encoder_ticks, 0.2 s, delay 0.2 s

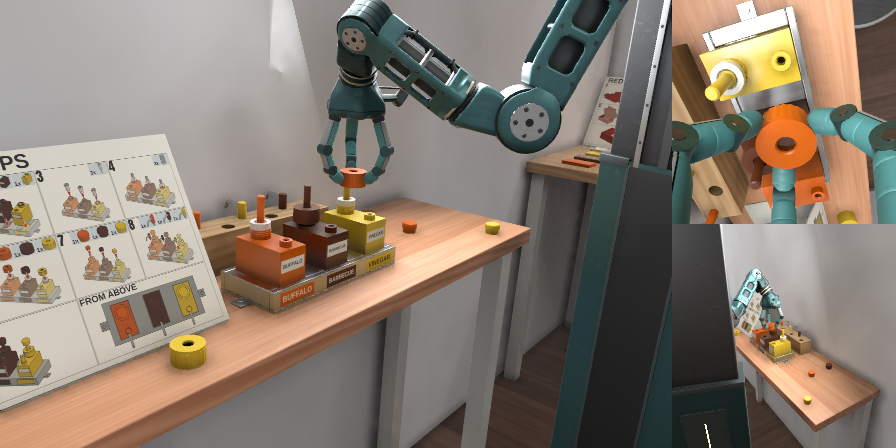R joints 35 14 110 -43 -110 -120, 341 -266 173, -1 0 -100, 42 91 -1, 38, tips 0 -26 152, 25 14 152, -24 14 152. Torso joints 813. Base. Camera 854 586 397, -47 -83 -30, -87 48 4
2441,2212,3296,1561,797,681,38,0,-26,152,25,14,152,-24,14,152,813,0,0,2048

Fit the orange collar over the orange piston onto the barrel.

2351,2357,3119,1561,796,732,23,0,-18,148,14,8,147,-13,7,147,813,0,0,2048
